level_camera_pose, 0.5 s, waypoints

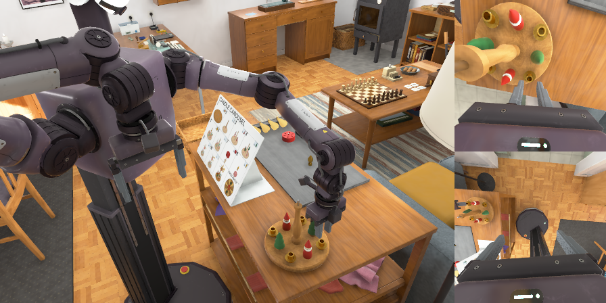R -184 409 496, 0 100 0, -85 0 -53, 110. L 221 773 655, 0 100 1, 86 0 50, 26. Base. Camera 1651, -5 57 82, 100 9 0
R454602374500600500415500447110 L555693414500600501586500550026 B500500500

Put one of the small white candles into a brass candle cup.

L558681439498600505595500531026
